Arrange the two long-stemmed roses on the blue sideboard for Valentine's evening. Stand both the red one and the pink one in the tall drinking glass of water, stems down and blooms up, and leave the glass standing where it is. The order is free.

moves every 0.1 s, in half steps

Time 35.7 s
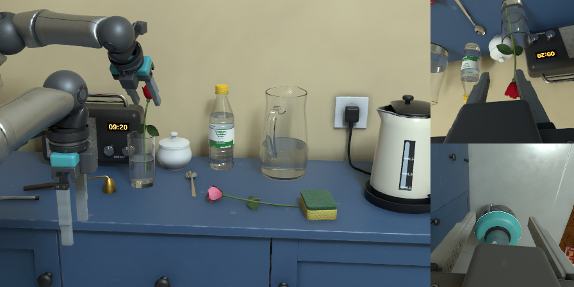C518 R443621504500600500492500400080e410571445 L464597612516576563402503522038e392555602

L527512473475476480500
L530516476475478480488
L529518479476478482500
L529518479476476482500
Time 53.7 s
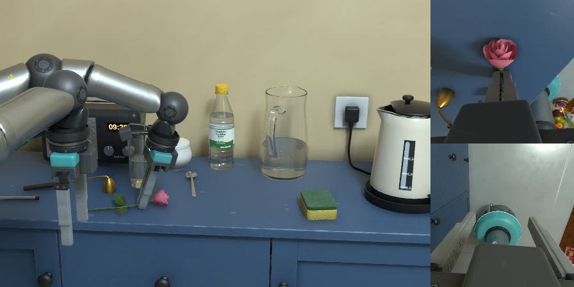C518 R443621504500600500492500400080e410571445 L460649590468595503531514406002e413575589

hold
hold
L500474500500500500508
L501446502502498499500
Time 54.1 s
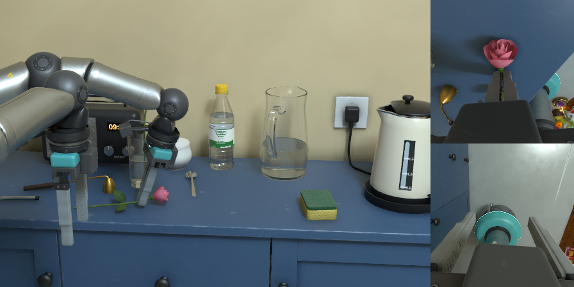C518 R443621504500600500492500400080e410571445 L460645591469595503531514406003e413574589

L504422502507496488500
L504412507513492480500
L505410511517490475500e455440522
L509414513520488472500e455450519
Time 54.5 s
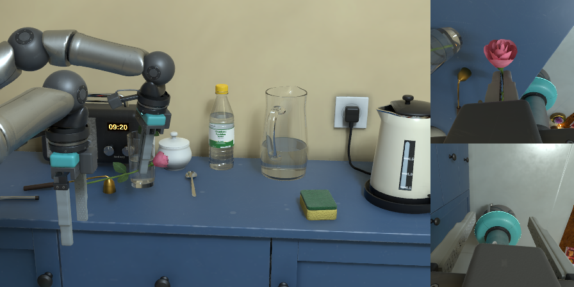C518 R443621504500600500492500400080e410571445 L461627592483598512539518410003e406562592

L511416517520488472500e458460520
L509418518520488472500e462466518
L509424521519488471500e464474518
L509428521519490471500e467478515
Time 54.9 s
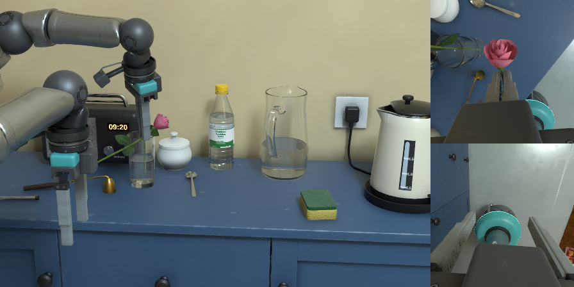C518 R443621504500600500492500400080e410571445 L463609596503596526552521417003e397554597

L510432522520490472500
L511436524520488472500
L512438526519488471500
L509444525519490471500
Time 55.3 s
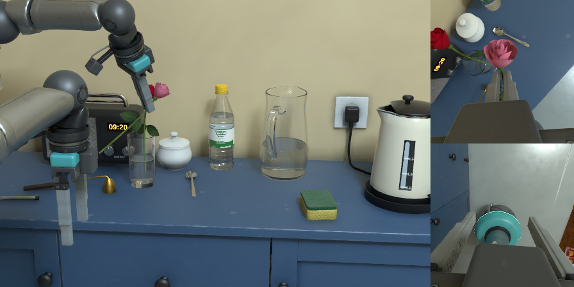C518 R443621504500600500492500400080e410571445 L466595602521589541563520425003e390549598

L509448525520490472500e478490510
L510450527520488472500e484500513
L510454527519488471500
L509458525519488471500
